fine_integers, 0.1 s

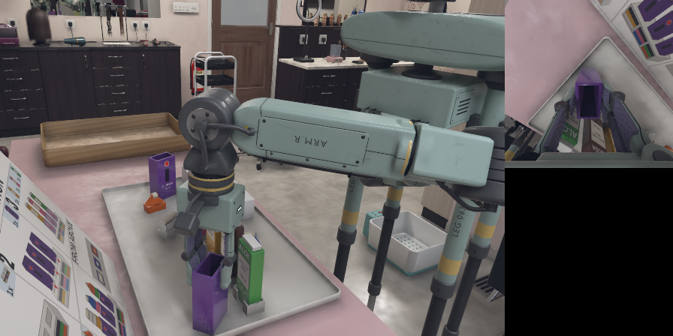R 683 -22 954, 0 0 -100, 47 -88 0, 36. Base. Camera 978 371 1343, -63 -67 -40, -74 67 5
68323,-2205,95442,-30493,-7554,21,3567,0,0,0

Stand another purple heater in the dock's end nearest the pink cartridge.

68223,-2205,95892,-30502,-7556,8,2884,-4,7,0
